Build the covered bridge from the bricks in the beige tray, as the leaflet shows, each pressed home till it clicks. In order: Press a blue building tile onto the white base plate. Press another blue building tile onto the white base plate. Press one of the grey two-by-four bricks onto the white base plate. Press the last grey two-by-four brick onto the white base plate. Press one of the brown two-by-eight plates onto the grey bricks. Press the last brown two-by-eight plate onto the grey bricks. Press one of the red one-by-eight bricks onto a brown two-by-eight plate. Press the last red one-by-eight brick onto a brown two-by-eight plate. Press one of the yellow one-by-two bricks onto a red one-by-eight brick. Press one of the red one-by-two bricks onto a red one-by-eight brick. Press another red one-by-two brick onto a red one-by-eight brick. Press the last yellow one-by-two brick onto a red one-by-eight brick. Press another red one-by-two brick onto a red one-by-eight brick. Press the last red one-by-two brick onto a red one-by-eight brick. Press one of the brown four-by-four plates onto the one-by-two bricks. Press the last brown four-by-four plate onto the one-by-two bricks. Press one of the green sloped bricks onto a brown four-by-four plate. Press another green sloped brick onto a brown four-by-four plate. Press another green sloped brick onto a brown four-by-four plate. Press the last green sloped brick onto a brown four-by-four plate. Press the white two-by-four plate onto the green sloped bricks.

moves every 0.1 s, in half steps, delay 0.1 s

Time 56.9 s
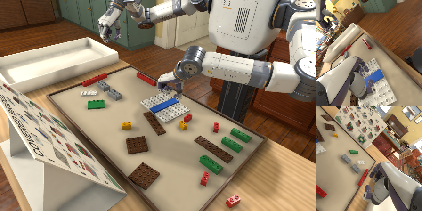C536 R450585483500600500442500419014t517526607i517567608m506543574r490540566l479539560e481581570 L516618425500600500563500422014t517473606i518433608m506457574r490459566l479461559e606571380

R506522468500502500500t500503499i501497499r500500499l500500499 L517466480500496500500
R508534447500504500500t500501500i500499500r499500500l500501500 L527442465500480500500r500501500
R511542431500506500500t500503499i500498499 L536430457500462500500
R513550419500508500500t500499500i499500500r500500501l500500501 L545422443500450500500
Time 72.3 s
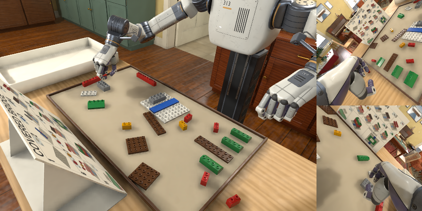C536 R445615454500600500438500422010t517529606i518565608m507543575r490540566l478539560e482594547 L575585354500600500594500533014t517473606i518433608m506457574r490460566l479461559e676550385

R468522513500532500500
R487524506501518501500
R497518500
hold
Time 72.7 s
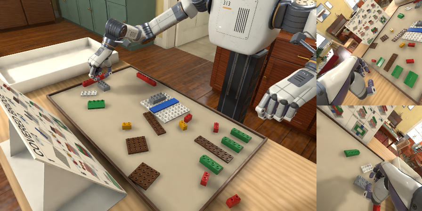C536 R440618455500600500426500432010t517529606i518565608m507543575r490540566l478539560e483596547 L575585354500600500594500533014t517473606i518433608m506457574r490460566l479461559e676550385

R501504499500500500500
hold
hold
R500500500
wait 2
R500510500
R500520500
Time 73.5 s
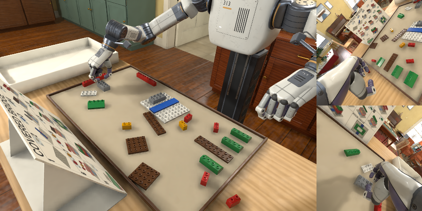C536 R440619455500600500426500432010t517529606i518565608m507543575r490540566l478539560e483596547 L575585354500600500594500533014t517473606i518433608m506457574r490460566l479461559e676550385

R501526501
R499522501
R499518501
R500512500
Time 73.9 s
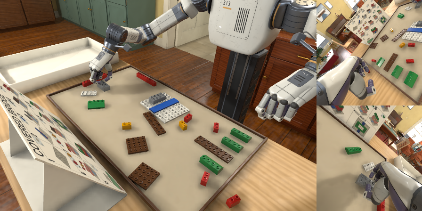C536 R440623455500600500426500432010t517529606i518565608m507543575r490540566l478539560e484597548 L575585354500600500594500533014t517473606i518433608m506457574r490460566l479461559e676550385

hold
R500502500
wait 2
Rt500505500i500495500
hold
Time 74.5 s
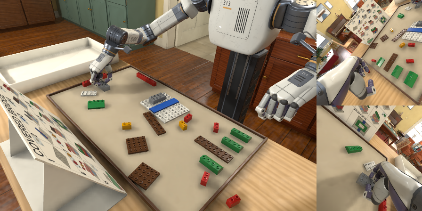C536 R440625455500600500426500432010t517529606i518565608m507543575r490540566l478539560e485598548 L575585354500600500594500533014t517473606i518433608m506457574r490460566l479461559e676550385

Ri500495500
Rt500501499i500499499m500500499
Rt501503497i501497497m500500497r500501498l500500498 L500500500
Rt501504497i501496497r500500497l501500497
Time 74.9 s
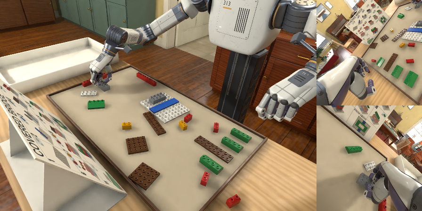C536 R441624455500600500426500432007t517531607i518563608m507543574r490540566l478539560e485598548 L576586354500600500594500533014t517473606i518433608m506457574r490460566l479461559e676550385

Rt501503499i501497499m500500497
Rt500502500i500498500m500500497r500500497l501501497
Rm500500497r500500497
Rt500502499m500500497r500501498
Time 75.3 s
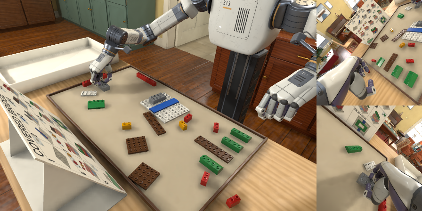C536 R440625455500600500426500432007t517531607i518563608m507544570r490540562l479540556e485598548 L576585354500600500594500533014t517473606i518433608m506457574r490460566l479461559e676550385

Rl500500499
R500500500
R500494500
R500484500
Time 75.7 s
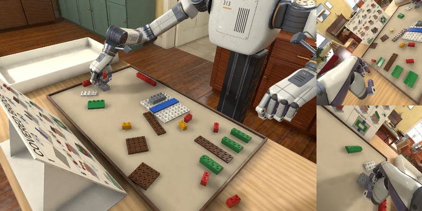C536 R441624455500600500426500432007t517531606i518563608m507544568r490541561l479540555e485598548 L576585354500600500594500533014t517473606i518433608m506457574r490460566l479461559e676550385

R500468500500498500500
R506456497500492500500
R525452486500478500500
R551456470500464500500
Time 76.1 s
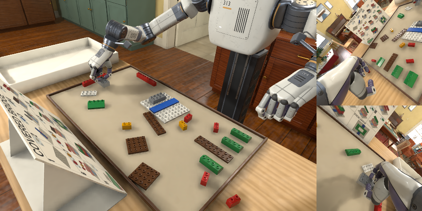C536 R442617455500600500431500428007t517531606i518563608m507544568r490541561l479540555e483595547 L576585354500600500594500533014t517473606i518433608m506457574r490460566l479461559e676550385

R577472454500452500500
R595486444500446500500
R604498439500444500500
R607498439499444499500
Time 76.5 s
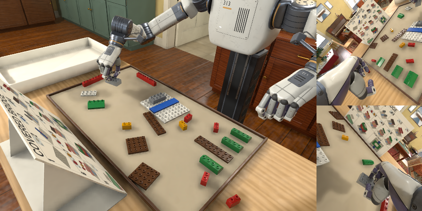C536 R459613444499600500459500409007t517531606i518563608m507544568r490541561l479540555e482595542 L576585354500600500594500533014t517473606i518433608m506457574r490460566l479461559e676550385

R605498440500446497500
R605498440500444497500
R604498439500444500500
R605500440500444500500i500497499
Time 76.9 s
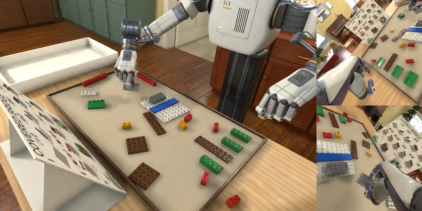C536 R480613432499600500496500400007t517531606i518563608m507544568r490541561l479540555e484597532 L576585354500600500594500533014t517473606i518433608m506457574r490460566l479461559e676550385

R605498440499444499500
R607498439499444499500
R604496439499446499500
R602500440500446500500
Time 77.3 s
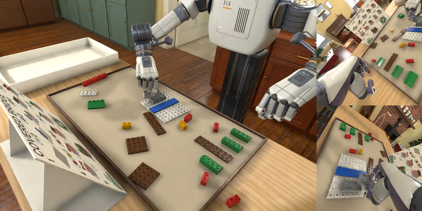C536 R501612420499600500534500406007t517531606i518563608m507544568r490541561l479540555e486596517 L576585354500600500594500533014t517473606i518433608m506457574r490460566l479461559e676550385

R592510447500448500500
R576522456500454500500
R545534475499470499500
R519538491499484499500t501503499i501497498m500500499r500501499l500500499
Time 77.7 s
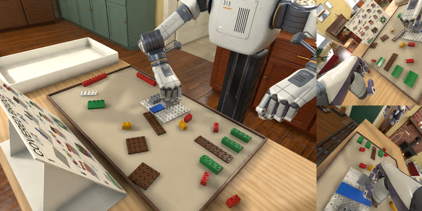C536 R516616412499600500561500421007t517531606i518563608m507544568r490541561l479540555e491596505 L576586354500600500594500534014t517473606i518433608m506457574r490460566l479461559e676550385

R503530500500494500500i501496498m500501498r500501498l500501498
R500516500t500502499i500498498
R499506499i500498499m499500500l501500500
Rm500500501r500500501
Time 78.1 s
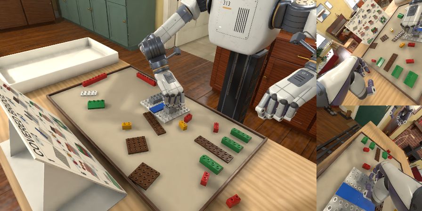C536 R516620412499600500563500422008t517531607i518563607m506544566r490542559l479541553e492597505 L575585354500600500594500533014t517473606i518433608m506457574r490460566l479461559e676550385

Rl500499501
hold
hold
hold
R500506500
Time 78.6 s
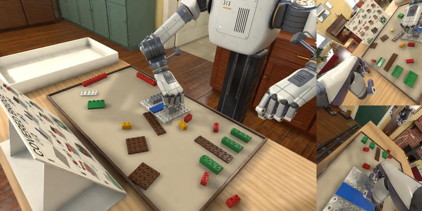C536 R516620411499600500563500422008t517531606i518563608m507544567r490542560l478540554e492597505 L576585354500600500594500533014t517473606i518433608m506457574r490460566l479461559e676550385

R500510500500498500500
R501512501m500499501l501500501
R501510501
R500506500500498500500
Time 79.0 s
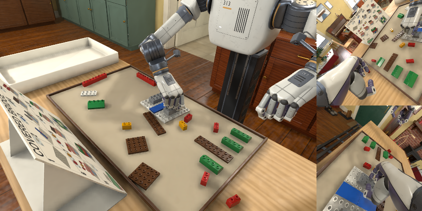C536 R516622412499600500563500423007t517531606i518563607m507544568r490542560l479540555e493598506 L576585354500600500594500534014t517473606i518433608m506457574r490460566l479461559e676550385

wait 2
R500502500t500503499i501497499m500501499l500501499
Ri501496499r500500499
Rt500504499m500501498r500500498l500501498
Ri501495498m500500497r500501497
Rt500505498m500500497l500501498
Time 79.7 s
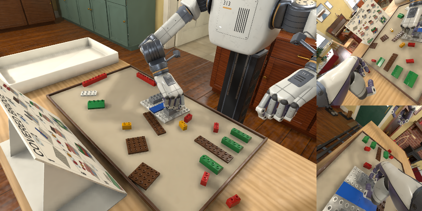C536 R516622411499600500564500423008t518531606i518563608m507545566r490542559l479541553e493598506 L576585354500600500594500533014t517473606i518433608m506457574r490460566l479461559e676550385

Rr499501498
R500508500
R500518500m500501499l500500499
R500528500
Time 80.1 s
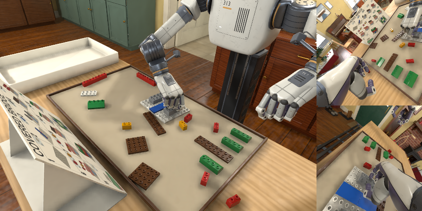C536 R516622411499600499564500423008t518531606i518563607m507544564r490543557l478542552e493598506 L576585354500600500594500533014t517473606i518433608m506457574r490460566l479461559e676550385

R499538501
R500544500
R500542500
R500544500
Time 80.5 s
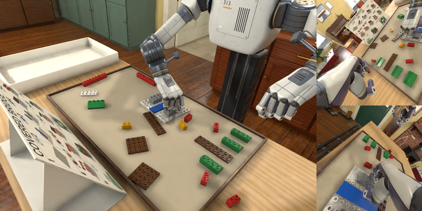C536 R516624411499600498564499423008t518531605i518564606m507545563r490543556l478542551e493599506 L576585355500600499594500533014t517473606i518433608m506457574r490460566l479461559e676550385

hold
R500532500
R500512500
R500502500
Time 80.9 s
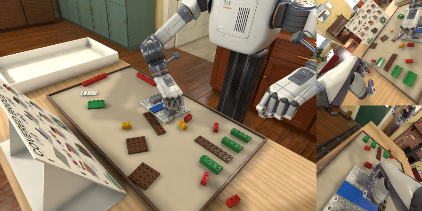C536 R516624412499600499564499423008t518531605i518564606m507545563r490543556l478542551e493599506 L576585355500600499594500534014t517473606i518433608m506457574r490460566l479461559e676550386

R500500500
hold
hold
hold
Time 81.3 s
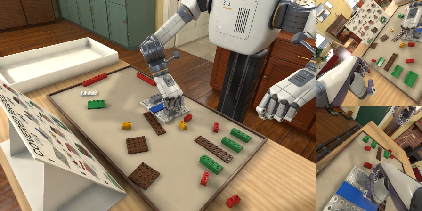C536 R516623411499600500564500423008t518531606i518563607m507545563r490543556l478542551e493599506 L576585354500600500594500534014t517473606i518433608m506457574r490460566l479461559e676550385

Rt500504499i500496499
R500502500t500501500i500499500 Lt500497499i500503499m500500499
R500500500t500499500i500501500 Lt500499500i499500500m501500500
R500498500t500496500i500503500 Lt500497499i500503499m500500499
R500488500t500495501i500504500 Lt500501500i500500501m500500501
R500478500t500496500m500500501r500500501l500500501 L499502501t500498500i500503500m500500499
R499464501m500499505r500499502l500498504 L487512506500498500500t500496499i501505498m500500497r500500497l500500498
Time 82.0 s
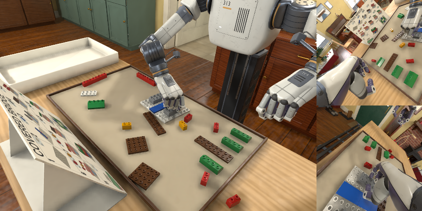C536 R516622412499600500564500423013t518527607i518566607m507545563r490543556l478542551e492598505 L575585354500600500594500533011t517472606i517434608m506457574r490460566l479461559e676550385

R494454505500504500500m500498507r500498506l500499503 L472526514500494500500t500500501i500501499m500499500r500499500l500501500e482502489
R479442522500514500500i499501500m500498508r500499504l501498505 L455544522500486500500i500498501m500500502r500500501l500500501e472506484
R463434539500526500500m500500506l501500503 L442556528500480500500m500500502e459508478
R449430554499536499500r500500502l500500503 L432564535500474500500i500499501m500500501r500500501e447522475
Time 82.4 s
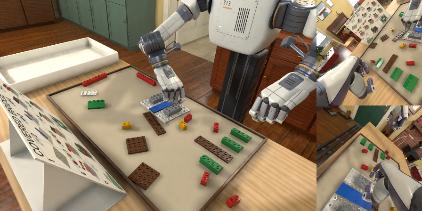C536 R514612414499600500559500420014t518526606i517567607m507543571r490541561l478540556e489594508 L569591357500600500592500539010t517471606i518435608m506457574r490460566l479461559e671551383

R440430562500542500500l500500502 L426568537500470500500e434528471
R434436567500542500500m499500501r500500502 L423572537500468500500
R431444573501542499500r500500502l501500501 L425572536500470500500
R428454576501542499500l501500501 L433568533499472501500
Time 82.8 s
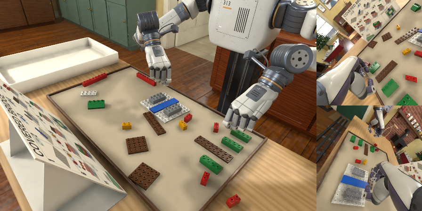C536 R502599427499600499535499406015t518526606i517568607m506544574r490541563l478540558e482591520 L555605364501600500582499557011t517471607i518435608m506457574r490460566l479461560e656557377

R426464580501542499500r500500502 L445562528499476501500
R424474582500542500500r500499501 L464554519500480500500
R424480582500540500500 L481542509500488500500
R422486584501540501500r500499501 L494528503
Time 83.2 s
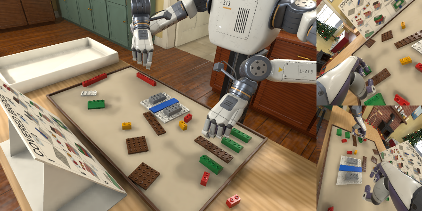C536 R487592442500600499507499400015t518526606i517568607m506544574r490541565l479540559e478588537 L545617369500600500573500569011t517471607i518435608m506457574r490460566l479461560e646564376

R424486582503542500500 L500514500500498500500
R422486581501542499500 L501504499
R421486582500542500500
R421488582500542500500 L500502500
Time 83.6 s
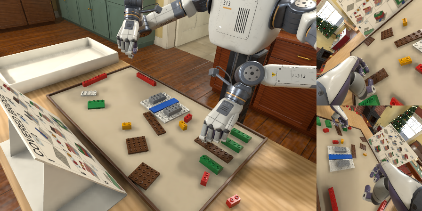C536 R472589459500600500479500402015t518526606i517568607m506544574r490540566l479540559e478585554 L545619369500600500572500570011t517471607i518435608m506457574r490460566l479461560e646565376

R422488584501542501500
R424486582501540501500
R426486580501538501500
R440490565500530500500
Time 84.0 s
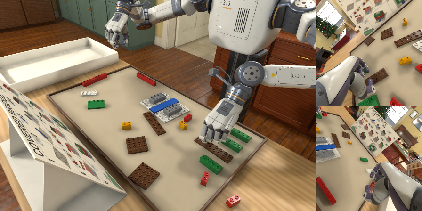C536 R457586475499600500452500412015t518526606i517568607m506544574r490540566l479540559e480579569 L545620369500600500572500570011t517471607i518435608m506457574r490460566l479461560e646565376

R458494543500520500500
R479498522
hold
hold
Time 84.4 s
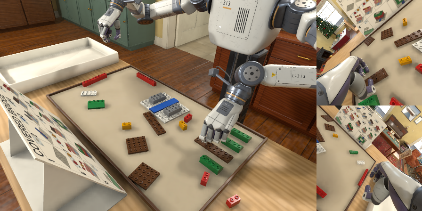C536 R449585483500600500442500419015t518526606i517568607m506544574r490540566l479540559e481576574 L545620369500600500572500570011t517471607i518435608m506457574r490460566l479461560e646565376

hold
L500514500
L500528500
L501536499
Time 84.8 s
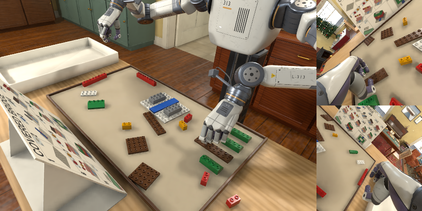C536 R449585483499600500442500419015t518526606i517568607m506544574r490540566l479540559e481576574 L545622369500600500572500570011t517471607i518435608m506457574r490460566l479461560e645566376

L500532497
L499524499
L500516500
L500508500
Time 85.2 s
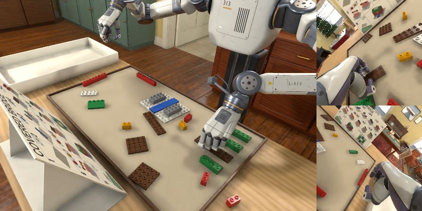C536 R449585483499600500442500419015t518526606i517568607m506544574r490540566l479540559e481576574 L545627369500600500572499570011t517471607i518435608m506457574r490460566l479461560e645568376

L500504500
hold
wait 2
Lt500495500i500505500
hold
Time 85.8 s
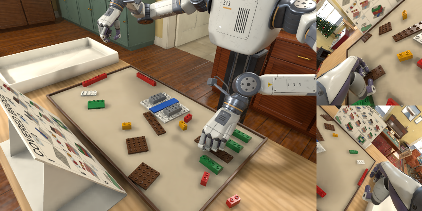C536 R449585483499600500442500419015t518526606i517568607m506544574r490540566l479540559e481576574 L545628369500600500572500570010t517471607i518435608m506457574r490460566l479461560e645568377

Li500505500
Lt500501499i500502499
Lt501499498i501504498m500500499r500500499l500500499
Lt501496497i501506496m500500497r500500497l501500497
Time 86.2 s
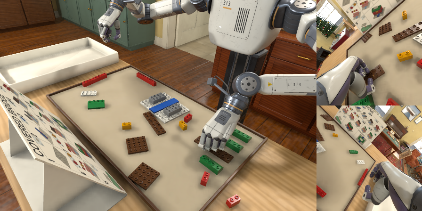C536 R449585483499600500442500419015t518526606i517568607m506544574r490540566l479540559e481576574 L545628369500600500572500570007t517470607i518438608m506457574r490460566l479461560e645568377

Li501505497
Lt500494498i501506497m500500497r500500497
Lt500495498m500500497r500500497l501500497
Lm500500497
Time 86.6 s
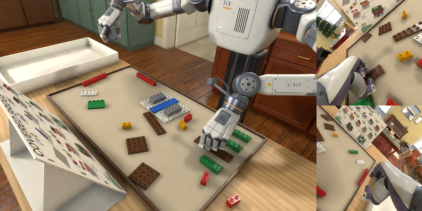C536 R449585483499600500442500419015t518526606i517568607m506544574r490540566l479540559e481576574 L545628369500600500572500570007t518469607i518438608m506457570r490460562l479461556e645568377

Lm500500497r500500497
Lm500500497r500500497l500500498
L500492500
L500484500m500500497r500499497l500500498e500486497
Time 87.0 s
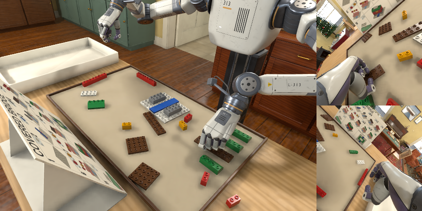C536 R449585483499600500442500419015t518526606i517568607m506544574r490540566l479540559e481576574 L545627369500600500572499570007t518469607i518438608m506456566r490460559l479461554e645568377

L500468500
L498458504
L483452523500504500500m500499498r499499499l500499499
L465454545500506500500
